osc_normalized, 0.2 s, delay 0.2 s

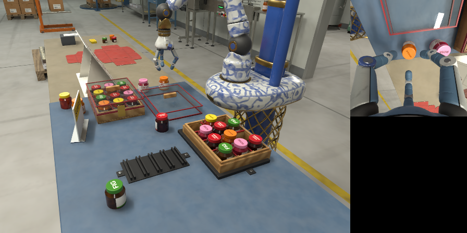R 392 -142 125, 1 3 -100, 79 -61 -1, 57, tips 0 -36 146, 32 18 146, -32 19 146. Base. Camera 879 1001 545, -38 -78 -49, -90 43 2

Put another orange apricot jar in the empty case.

[-0.003, -0.004, -0.056, 0.004, 0.009, -0.006, 0.19, 0.000, 0.000, 0.000, 0.000, 0.000, 0.000, 0.000, 0.000, 0.000, 0.000, 0.000, 0.000]
